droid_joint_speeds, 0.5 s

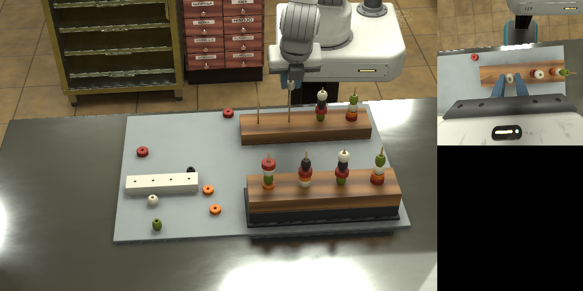R joints 12 18 115 -7 68 -14, 426 -103 1059, -37 -4 -93, -10 100 0, 21. Torso joints 554. Camera 1651 -162 1930, -75 -7 -65, -6 100 -4

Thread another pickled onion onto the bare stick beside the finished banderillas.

[0.00, 0.06, 0.04, 0.00, -0.10, 0.02, 0.83, 0.000]
